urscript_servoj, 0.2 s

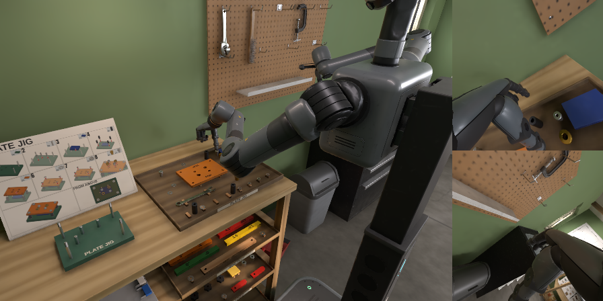R joints 47 105 -59 133 44 -98 105, 474 -470 306, -5 -36 -93, 49 -82 29, 96, tips 17 -13 122, 29 106 123, 6 107 125, -18 107 121. L joints 37 26 -45 83 14 -70 58, 669 112 82, -1 0 -100, -99 -11 1, 61, tips 17 6 123, 28 -99 125, 6 -44 75, -13 -40 67. Torso joints 789. Base. Camera -226 828 687, 64 -59 -49, -67 -74 1
servoj([0.8241, 1.8283, -1.0356, 2.3279, 0.7709, -1.7054, 1.8324]) # right
rq_move(0) # right
set_thumb([0.017, -0.013, 0.122]) # right
set_index([0.029, 0.106, 0.123]) # right
set_middle([0.006, 0.107, 0.125]) # right
set_ring([-0.018, 0.107, 0.121]) # right
servoj([0.6539, 0.4596, -0.7916, 1.4495, 0.2520, -1.2242, 1.0038]) # left
rq_move(93) # left
set_thumb([0.017, 0.006, 0.123]) # left
set_index([0.028, -0.099, 0.125]) # left
set_middle([0.006, -0.044, 0.075]) # left
set_ring([-0.013, -0.040, 0.067]) # left
set_torso([0.789])
set_base([0.000, 0.000, 0.0000])

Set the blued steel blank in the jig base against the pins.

servoj([0.8235, 1.8289, -1.0360, 2.3269, 0.7707, -1.7034, 1.8320]) # right
set_index([0.029, 0.106, 0.124]) # right
servoj([0.6726, 0.4155, -0.8111, 1.4310, 0.2277, -1.2450, 1.0295]) # left
rq_move(124) # left
set_thumb([0.017, -0.003, 0.124]) # left
set_index([0.027, -0.089, 0.126]) # left
set_middle([0.006, -0.044, 0.076]) # left
